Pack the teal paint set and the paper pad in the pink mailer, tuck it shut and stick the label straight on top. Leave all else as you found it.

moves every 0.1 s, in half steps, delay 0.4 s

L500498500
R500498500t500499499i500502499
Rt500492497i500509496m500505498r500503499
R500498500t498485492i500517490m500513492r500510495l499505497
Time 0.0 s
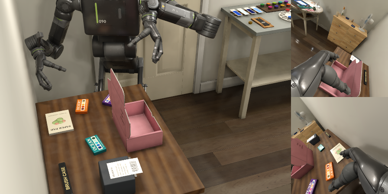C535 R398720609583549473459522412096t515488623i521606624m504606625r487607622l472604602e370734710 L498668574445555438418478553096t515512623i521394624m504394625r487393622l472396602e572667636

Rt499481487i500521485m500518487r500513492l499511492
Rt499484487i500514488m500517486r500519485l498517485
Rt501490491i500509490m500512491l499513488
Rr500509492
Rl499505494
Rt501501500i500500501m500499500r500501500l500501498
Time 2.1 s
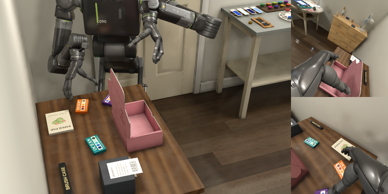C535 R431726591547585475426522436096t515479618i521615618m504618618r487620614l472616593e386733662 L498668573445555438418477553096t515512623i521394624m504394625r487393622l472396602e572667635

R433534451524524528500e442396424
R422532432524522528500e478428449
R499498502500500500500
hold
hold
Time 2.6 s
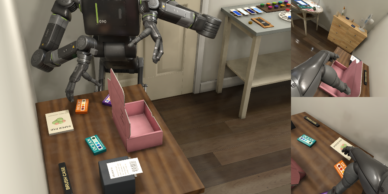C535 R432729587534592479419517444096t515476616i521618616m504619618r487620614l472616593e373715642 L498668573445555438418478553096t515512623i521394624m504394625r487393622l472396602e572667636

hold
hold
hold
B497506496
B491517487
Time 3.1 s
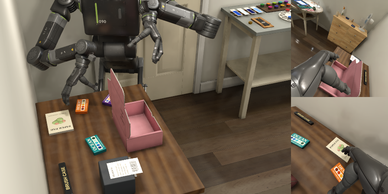C535 R430731585530594482417517447096t515475616i521618616m504619618r487620614l472616593e372712640 L498668573445555438418478553096t515512623i521394624m504394625r487393622l472396602e572667636

B484531477
B478542470
B474548466
B474550464
B476546466
B480539471
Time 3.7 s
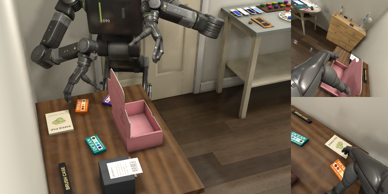C535 R434731593529594481414517452096t515475616i521618616m504619618r487620614l472616593e380712651 L501668577441555441421478558096t515512623i521394624m504394625r487393622l472396602e581667635

B486528479
B493515489
hold
hold
hold
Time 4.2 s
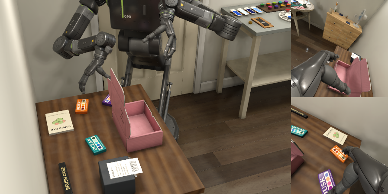C535 R446731606526594477409516462096t515475616i521618616m504619618r487620614l472616593e396712669 L511668583435555448428477566096t515512623i521394624m504394625r487393622l472396602e593667631

hold
hold
hold
hold
hold
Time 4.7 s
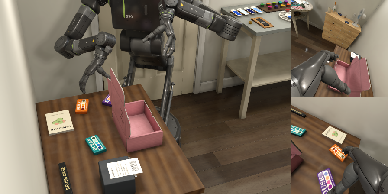C535 R446732606527594477409517463096t515475616i521618616m504619618r487620614l472616593e399712671 L511668582434555449429478567096t515512623i521394624m504394625r487393622l472396602e595667630

hold
hold
R497496501
R490492497503500504500e485478490
R476484490506500505500e474458480
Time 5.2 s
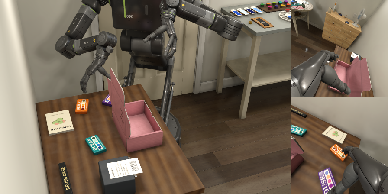C535 R447731607526594477409517463096t515475616i521618616m504619618r487620614l472616593e399712671 L511668583434555449429478567096t515512623i521394624m504394625r487393622l472396602e596667631

R456478476510502512500e471444472
R441476457513502515500e478442469
R433484438514502516500e490448466
R433498424514502516500e503456466
R433512418513502513500
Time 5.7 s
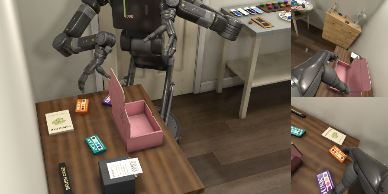C535 R442729604523595481408514464096t515475616i521618616m504619618r487620614l472616593e396705668 L511668583434555449429478567096t515512623i521394624m504394625r487393622l472396602e596667630

R433518414510500512500
R431524414508500511500
R427526417506500510500
R428528424506502510500
R434530434506502510500
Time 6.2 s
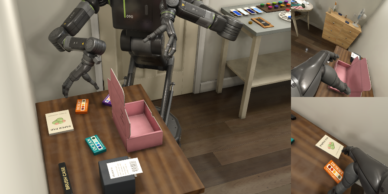C535 R427729588511599491406508466096t515475616i521618616m504619618r487620614l472616593e396696661 L511668583434555449429478567096t515512623i521394624m504394625r487393622l472396602e596667630

R452528452506500510500
R470520470503500508500
R487512487502500505500
hold
hold
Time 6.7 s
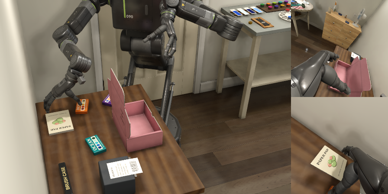C535 R410736569504600499405503467096t515475616i521618616m504619618r487620614l472616593e403690654 L511668583434555449429478567096t515512623i521394624m504394625r487393622l472396602e596667630

hold
hold
hold
hold
hold
R499508502
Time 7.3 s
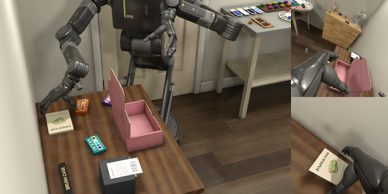C535 R408739566500600500405501467096t515475616i521618616m504619618r487620614l472616593e407689651 L511668583434555449429478567096t515512623i521394624m504394625r487393622l472396602e596667631

R499518502
R501532503
R502536501
R501536503e509508500
R501528503
R499518502
R499514502
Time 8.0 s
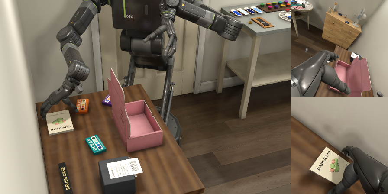C535 R408744566500600500405501467096t515475616i521618616m504619618r487620614l472616593e409691651 L511668583434555449429478567096t515512623i521394624m504394625r487393622l472396602e596667631

R499510502
R499508502
hold
hold
hold
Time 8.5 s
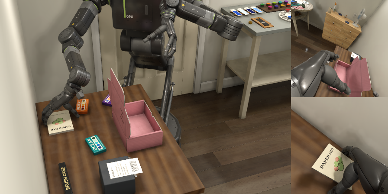C535 R408750566500600500405501467096t515475616i521618616m504619618r487620614l472616593e410692651 L511668583434555449429478567096t515512623i521394624m504394625r487393622l472396602e596667630

hold
Rt500501501i500499501m500497502r500497502l500497503
Rt500505503i500497503m500494504r500495503l500495504
Rr500495503l500495504
Ri500495503m500499500r500496503l500495504
Ri500493504r500496503l500495504
Rt500501501r500496503
Rt500502501i500500499r500495503l500494504
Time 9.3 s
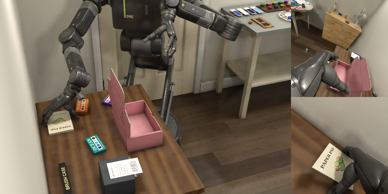C535 R408750566500600500405500467096t515478617i521617618m504617620r487616616l472612597e411692651 L511668583434555449429478567096t515512623i521394624m504394625r487393622l472396602e596667630

Ri500501499r500494502l500494503
Rt500504503i500502499r500494502l500496503
Rr500499500
Rt500505503r500501500l500501500
Rt500507503
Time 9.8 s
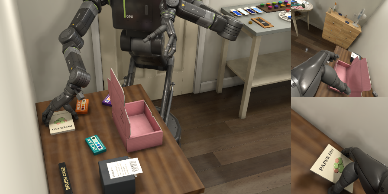C535 R408751566500600500405500467096t515481619i521612621m504616620r488610620l472606601e411692651 L511668583434555449429478567096t515512623i521394624m504394625r487393622l472396602e596667630

Rt500507503
Rt500507502l500497502
Rt500508502
Rl500497502
Rt500503501l500498501
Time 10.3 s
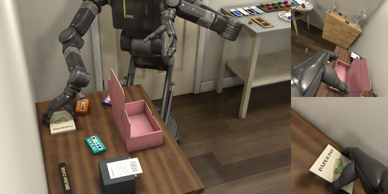C535 R408750566501600500405501467096t515485622i521614620m504616620r487609621l472602603e411692651 L512668583434555449429478567096t515512623i521394624m504394625r487393622l472396602e596667631

Rt500501501l500497502
Rl500495502
Rt501499500i500498501m500499500l500503499
Rt501506502i500494502m500497501l500511494
Rt501515503i500491503m500495501r500498500
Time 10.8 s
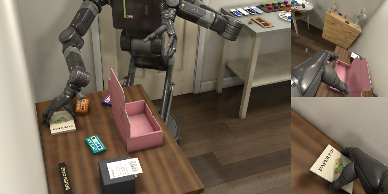C535 R408750566501600500406501467096t515489623i521614620m504616620r487609621l472598606e411692651 L512668583434555449429478567096t515512623i521394624m504394625r487393622l472396602e596667631

Rt501520504i500490504m500494502r500497501l500505497
hold
Rt500517503i500491503
Rr500496501
hold
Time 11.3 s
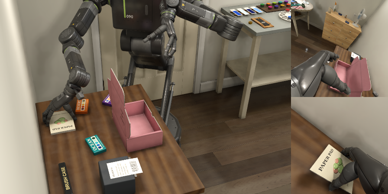C535 R408750566501600500406501467096t515491624i521609622m504613620r487608621l472605601e411692651 L512668583434555449429478567096t515512623i521394624m504394625r487393622l472396602e596667630

hold
R496500503t500519503i500489504m500496502l500498501
R496498503
R496494503
R496490503
R496482503
R499472502
R499462502
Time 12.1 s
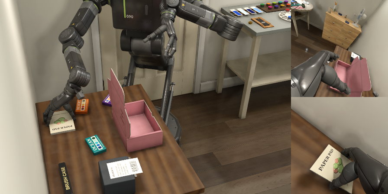C535 R408750566501600500405501467096t515493624i521609622m504610622r487608621l472603602e411692651 L512668583434555449429478567096t515512623i521394624m504394625r487393622l472396602e596667630

R501456503
R499458502
R499468502
R499480502
Ri499487504m500499500r501495501
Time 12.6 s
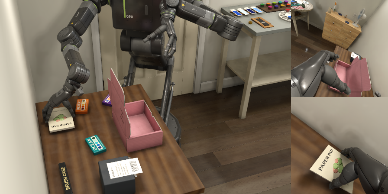C535 R408744566500600500405500467096t515493624i521609622m504609623r487608621l472603602e409691651 L511668583434555449429478567096t515512623i521394624m504394625r487393622l472396602e596667630

hold
hold
R505488509498498499500 L504494502
R511478519498494499500 L509490500
R521466535500490500500 L511486501
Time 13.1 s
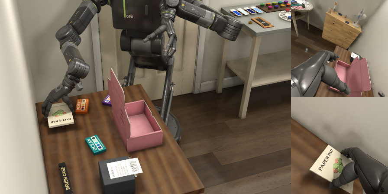C535 R408739566500600500405501467096t515493624i521609623m504610622r488608621l472603602e408689651 L511668583434555449429478567096t515512623i521394624m504394625r487393622l472396602e596667631

R532460552500484500500e454500524 L511486501
R540460564500480500500 L519482498
R542468572500474500500 L527476495
R542476572503470499500 L531472495
R538480568503468499500 L531472495
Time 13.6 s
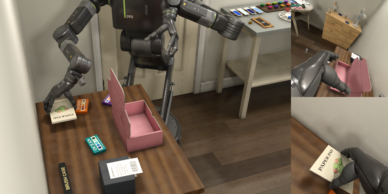C535 R412734572501600500408500461096t515493624i521609623m504610622r488608621l472603602e401689654 L513666582434555449429478567096t515512623i521394624m504394625r487393622l472396602e597666632

R528484556501464498500 L532470494
R519486547500462500500 L534470494
R509488536500462500500 L534468494
R503490526500462500500e463488531 L534468494
R500492518501462498500 L532468494
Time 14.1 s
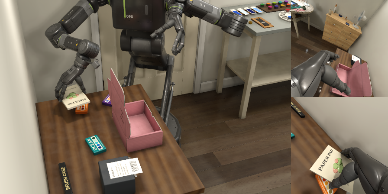C535 R421728588500600500420500440096t515493624i521609623m504610622r488608621l472603602e390692663 L521660581434555449429477567096t515512623i521394624m504394625r487393622l472396602e602664636

R501492516501462498500t498519503i500488503m501499500r500495502 L532470494
R503492517500462500500 L531472495
R505488521500464500500 L531472495
R514482525500468500500t500519503r500493502 L523478498
R520480528500474500500 L516484499
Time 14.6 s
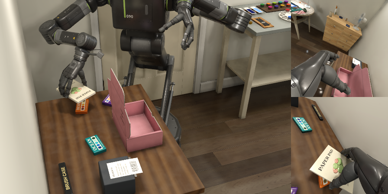C535 R422726594500600500441500419096t515493624i521609623m504610622r488608621l472603602e382690670 L528654579434555449429478567096t515512623i521394624m504394625r487393622l472396602e606662639

R521480526500480500500 L512488499
R517484520500488500500 L510488498
R510488512 L506492501
R504494506501498498500
hold
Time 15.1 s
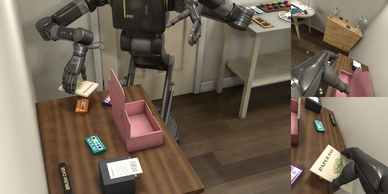C535 R426723600500600500467500406096t514492624i521609622m504610622r487608621l472603602e376688676 L535648577434555449429478567096t515512623i521394624m504394625r487393622l472396602e609660643

hold
hold
hold
Rt501519503m499500500r501492502 L498496504
L497496505
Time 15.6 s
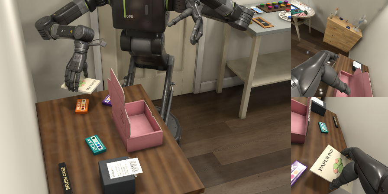C535 R427722601501600501469501405096t514492624i521609622m504610622r487608621l472603602e376688676 L536648577434555449429478567096t515512623i521394624m504394625r487393622l472396602e610660643

hold
Ri500489503m500496501r500493502 L500496504
hold
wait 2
B499505496
Rt498520503 B498513489
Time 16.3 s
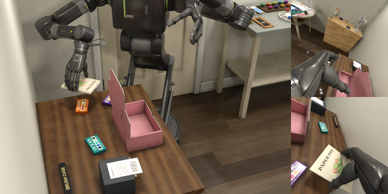C535 R427722601501600501469501405096t516492624i521609622m504609622r487607622l472603602e376688676 L536648578434555449429478567096t515512623i521394624m504394625r487393622l472396602e609660643

B496523480
R508496502499500502500 B495533473
B494541467
B493547461
B492553455
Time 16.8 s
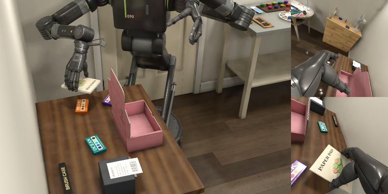C535 R427722602501600501467501406096t516492624i521608622m504609623r487607622l472603602e378688678 L535647577433555450430478568096t515512623i521394624m504394625r487393622l472396602e611660641

R497498501 B492559450
B492562449
B492564447
B492564446
B492563447
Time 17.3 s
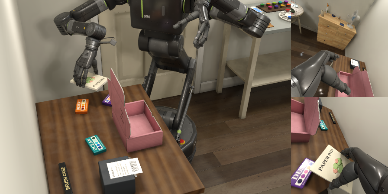C535 R437722610501600500454501411096t515492624i521608622m504609623r487607622l472603602e397688691 L540647569427555460441478578096t515512623i521394624m504394625r487393622l472396602e623660624

B492561449
B493557452
B493552457
B494547461
B495538468
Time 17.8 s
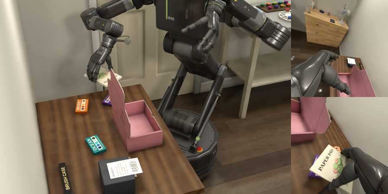C535 R452722619501600500437501422096t515492624i521608622m504609623r487607622l472603602e428688706 L545647558420555476458478588096t515512623i521394624m504394625r487393622l472396602e636660595

B495529475
B496521482
Rt497520503i500491503r502494502 B498511490
B500505496
B501505495
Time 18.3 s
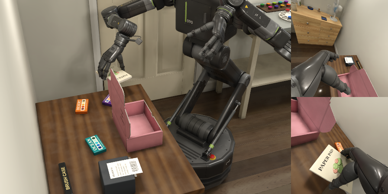C535 R464722622500600500426500433096t515492624i521608622m504609623r487607622l472603602e454688713 L547648548417555488472477593096t515512623i521394624m504394625r487393622l472396602e642660570

B502511489
B504519481
Rt500519503r500492502 B506526475
B507532469
B508537464
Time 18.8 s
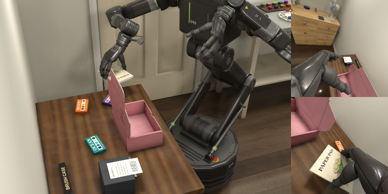C535 R465722624501600500423501436096t513492624i521609623m504609623r488608622l472603602e462688715 L544647547417555491475478594096t515512623i521394624m504394625r487393622l472396602e642660562

B510543458
B511548453
Rt501520503m500497501 B512552448
B514556444
B515560441
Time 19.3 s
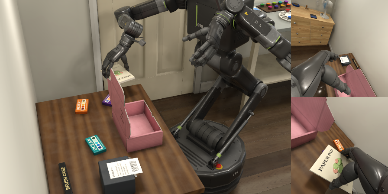C535 R468722623501600500416501446096t514492624i521609623m504609623r488608622l472603602e476688713 L538647536417555502487478597096t515512623i521394624m504394625r487393622l472396602e636660540

B515562439
B516563437
B517565435
Rt498519503r501493501 B517566435
B517567434
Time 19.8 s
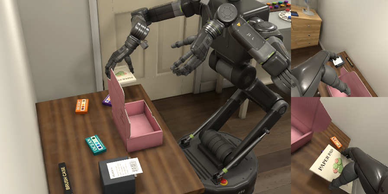C535 R473722621501600500406501465096t516493624i521609622m504609623r488607622l472603602e500688708 L522647521419555519508478597096t515512623i521394624m504394625r487393622l472396602e619660504

B517566434
B516565435
B516563438
B515561440
B514557443
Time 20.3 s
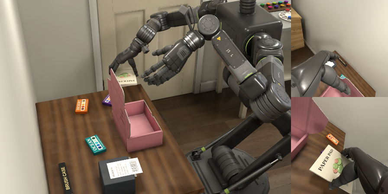C535 R477722617501600500401500489096t515492624i521609623m504609623r488607621l472603602e525688695 L501647509426555539532478592096t515512623i521394624m504394625r487393622l472396602e590660468

B513553447
B512549452
B510544456
B509540461
B507534467
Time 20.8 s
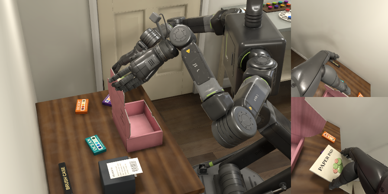C535 R480722613501600500400501510096t515492624i521609623m504609623r488607621l472603602e541688682 L481648502436555553550477584096t515512623i521394624m504394625r487393622l472396602e563660447

B506528473
B505521479
B503514485
B501508492
hold
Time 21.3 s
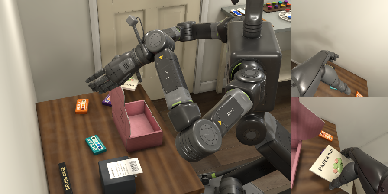C535 R482722610501600500403501525096t515492624i521609623m504609623r488607621l472603602e554688666 L465648500445555563563477575096t515512623i521394624m504394625r487393622l472396602e534660431

hold
hold
hold
hold
R505496494500496500500
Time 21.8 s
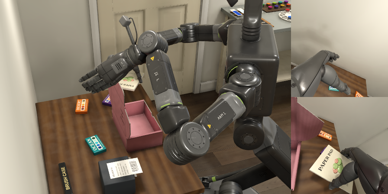C535 R482722610500600500404501528096t515492624i521609623m504609623r488607621l472603602e556688663 L462647501447555564565478573096t515512623i521394624m504394625r487393622l472396602e529660429

R510494485500492500500
R518492469500484500500
R526490452500478500500 L504496502
R535488439500472500500
R539488430500470500500
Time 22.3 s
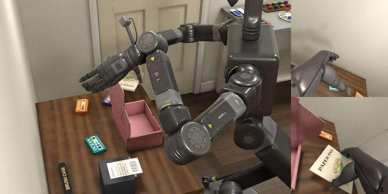C535 R483722608501600500403501526096t515492624i521609623m504609623r488607621l472603602e556688663 L462648501447555564565478573096t515512623i521394624m504394625r487393622l472396602e529660429

R540490424500470500500
R539490421500470500500
R534492414500470500500e467504468
R526494410500472500500e460504460
R516496405498476499500e454506448
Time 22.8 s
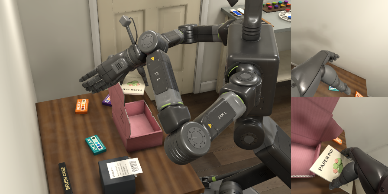C535 R489720596501600500400501506096t515492624i521609623m504609623r488607621l472603602e554689661 L462647501447555564565478573096t515512623i521394624m504394625r487393622l472396602e529660429

R509498406498478499500e453506441
R499500408500480500500
R492506411500482500500
R488514420499484502500
R488524434499486502500
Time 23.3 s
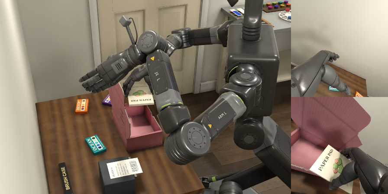C535 R496719571501600500402501481096t515492624i521609623m504609623r488607621l472603602e543690649 L462647501447555564565478573096t515512623i521394624m504394625r487393622l472396602e529660429

R491526455499490502500t498520503i500492503m501497501r500493502
R495520475
R498510490
hold
R502498501
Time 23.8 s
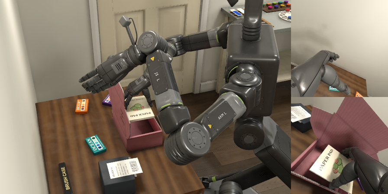C535 R493724553501600501405501468096t515492624i521609623m504609623r488607621l472603602e536693635 L462647500447555564565477573096t515512623i521394624m504394625r487393622l472396602e529660429

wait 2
R504508502
R503518504
R503532504
R501542503
R501546503e512516504
